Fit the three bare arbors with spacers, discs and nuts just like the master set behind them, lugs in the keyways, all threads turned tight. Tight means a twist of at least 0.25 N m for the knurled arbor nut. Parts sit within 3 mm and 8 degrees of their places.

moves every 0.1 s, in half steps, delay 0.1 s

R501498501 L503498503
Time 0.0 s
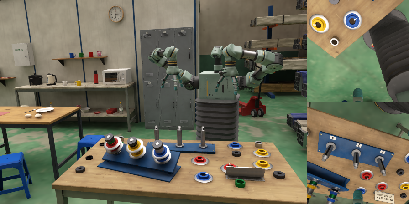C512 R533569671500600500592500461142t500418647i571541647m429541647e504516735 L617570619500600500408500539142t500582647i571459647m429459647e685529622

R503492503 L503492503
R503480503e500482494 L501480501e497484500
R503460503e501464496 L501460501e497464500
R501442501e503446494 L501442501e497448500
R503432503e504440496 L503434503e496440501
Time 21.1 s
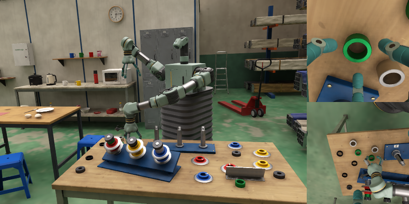C512 R453549706500600500570500429142t500418647i571541647m429541647e450495776 L458654626500600500429500571066t500541647i535479647m464479647e527576625

L503508500
L501516499
L503524500
L501524501t500496500i496503500m504502500
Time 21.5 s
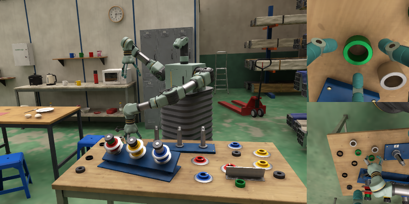C512 R453549706500600500570500429142t500418647i571541647m429541647e450496776 L458656625500600500429500571066t500541647i535479647m464479647e527577625

L501520501t500488500i489506500m511506500
L503514500t500488500i489507500m511506500
Lt500489500i490506500m510506500
Lt500493498i490506497m510506497
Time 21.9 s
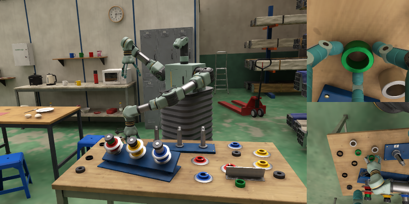C512 R453549706500600500570500429142t500418647i571541647m429541647e450496776 L458660625500600500429500571045t500530647i526485647m473484647e526580628

Lt500484494i480512490m520512490
Lt500477489i471517482m529517483
L504496501t500479491i474515485m526515486
Lt500480491m525514487
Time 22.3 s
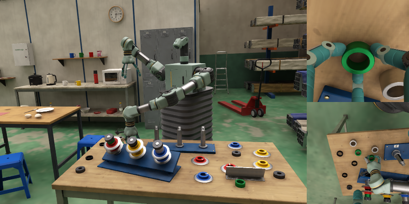C512 R453549706500600500570500429142t500418647i571541647m429541647e450496776 L458660625500600500429500571039t500528646i524487646m476486646e526580628

L504484501m525515486
L504466501t500480491i474514486
L511436500
L523408500e523452453
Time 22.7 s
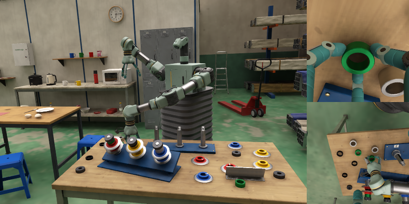C512 R453549706500600500570500429142t500418647i571541647m429541647e450496776 L458658626500600500430500571039t500527646i524487646m476486646e526579627

L542386496
L565372496
L583366494
L595366494
